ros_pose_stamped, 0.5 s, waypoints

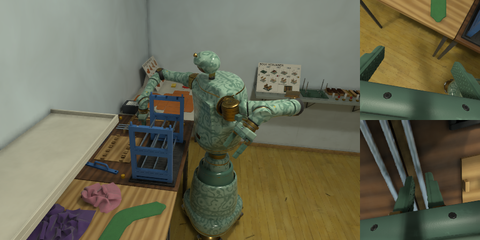R 440 -317 53, 0 0 -100, 49 87 0, 19. L 243 526 343, 63 0 -78, -18 -97 -15, 110. Base. Camera 819 1394 1004, -32 -83 -46, -94 35 2
right_pose: {position: {x: 0.4399, y: -0.3166, z: 0.0527}, orientation: {x: -0.252, y: -0.968, z: 0.000, w: 0.001}}
right_gripper: {position: 0.0188}
left_pose: {position: {x: 0.2431, y: 0.5261, z: 0.3426}, orientation: {x: -0.936, y: 0.111, z: -0.333, w: 0.040}}
left_gripper: {position: 0.1100}
base: {forward: 0.0000, left: 0.0000, turn_left: 0.000}

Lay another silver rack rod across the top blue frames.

right_pose: {position: {x: 0.4395, y: -0.3161, z: 0.0295}, orientation: {x: -0.252, y: -0.968, z: -0.001, w: 0.001}}
left_pose: {position: {x: 0.2431, y: 0.5262, z: 0.3425}, orientation: {x: -0.936, y: 0.111, z: -0.333, w: 0.040}}
base: {forward: 0.0000, left: -0.0002, turn_left: 0.000}
